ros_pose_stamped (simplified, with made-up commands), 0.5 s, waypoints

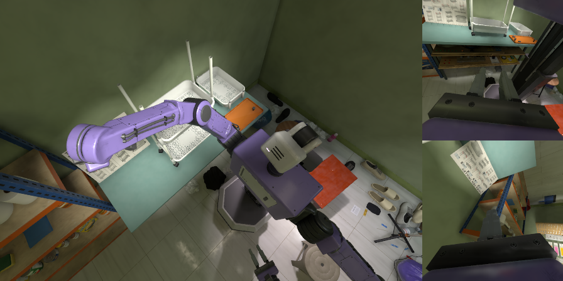R 539 -358 733, 32 -47 -82, 24 88 -41, 0. L 278 207 201, -22 -91 -34, -97 24 0, 31. Base. Camera 375 30 1259, -25 -36 -90, -78 62 -2
right_pose: {position: {x: 0.5392, y: -0.3580, z: 0.7332}, orientation: {x: 0.081, y: 0.950, z: -0.233, w: 0.190}}
right_gripper: {position: 0.0000}
left_pose: {position: {x: 0.2782, y: 0.2068, z: 0.2010}, orientation: {x: 0.506, y: -0.644, z: 0.354, w: 0.451}}
left_gripper: {position: 0.0315}
base: {forward: 0.0000, left: 0.0000, turn_left: 0.000}

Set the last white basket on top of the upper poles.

right_pose: {position: {x: 0.5388, y: -0.3583, z: 0.7334}, orientation: {x: 0.081, y: 0.950, z: -0.232, w: 0.191}}
left_pose: {position: {x: 0.2782, y: 0.2062, z: 0.2015}, orientation: {x: 0.504, y: -0.646, z: 0.353, w: 0.452}}
base: {forward: -0.0013, left: 0.0001, turn_left: -0.302}
